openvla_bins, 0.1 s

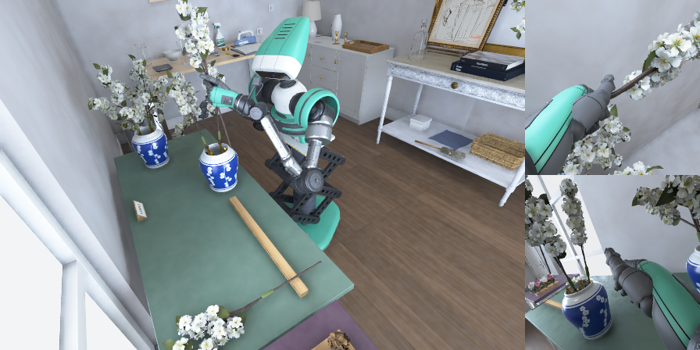R -264 -317 1435, 49 76 -43, -76 13 -64, 0, tips 64 96 79, 23 64 95, 5 66 100, -12 62 95, -30 56 82. L -191 -352 999, -48 -71 51, 85 -22 48, 0, tips 54 -100 78, 23 -51 68, 5 -47 59, -12 -45 56, -30 -48 60. Base. Camera 1591, -9 -80 -60

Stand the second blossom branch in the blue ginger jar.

128 128 128 128 128 128 0 128 128 128 128 128 128 128 128 128 128 128 128 128 128 128 137 121 141 130 133 141 0 128 128 128 128 128 127 128 128 128 128 128 127 128 128 128 128 128 128
